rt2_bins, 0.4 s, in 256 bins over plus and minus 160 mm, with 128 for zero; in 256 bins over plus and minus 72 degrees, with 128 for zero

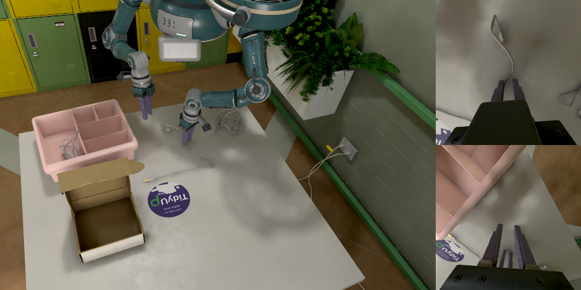R 194 -82 843, 5 13 -99, -100 -3 -6, 25. L 183 86 769, -5 -11 -99, -96 28 2, 18. Camera 1058 471 1762, -66 -19 -72, -38 92 10

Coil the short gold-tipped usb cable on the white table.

0 128 128 128 128 128 128 175 144 136 153 129 123 103 184
